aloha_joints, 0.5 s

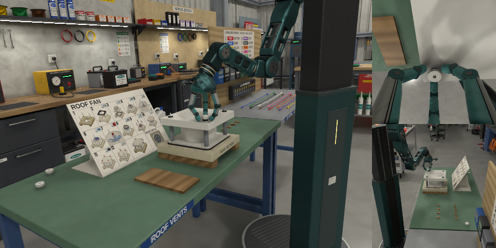R joints -98 23 92 -9 -75 -168, 30 484 990, 1 0 -100, -8 -100 0, 37, tips 0 -26 153, 23 13 152, -23 13 152. Torso joints 812. Base. Camera -839 1012 1233, 86 -44 -26, -47 -88 -6
[-1.709, 0.398, 1.597, -0.152, -1.315, -2.934, 0.25, 0.000, -0.026, 0.153, 0.023, 0.013, 0.152, -0.023, 0.013, 0.152, 0.812, 0.000, 0.000, 0.000]

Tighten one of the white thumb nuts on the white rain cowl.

[-1.801, 0.491, 1.437, -0.602, -1.564, -2.162, 0.16, 0.000, -0.022, 0.153, 0.016, 0.008, 0.152, -0.019, 0.012, 0.152, 0.812, 0.000, 0.000, 0.000]
